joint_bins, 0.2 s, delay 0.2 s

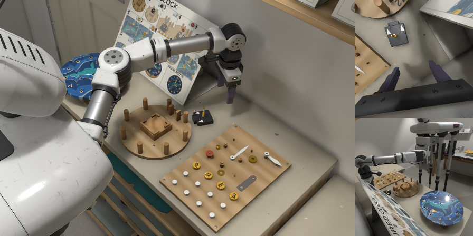R joints -43 102 92 71 79 92 -1, 858 79 69, 1 1 -100, 44 90 2, 76. Torso joints 587. Base. Camera 17 -582 1020, 48 51 -72, 74 -67 2

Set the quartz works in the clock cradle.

110 130 125 157 126 125 117 176 128 128 128 128
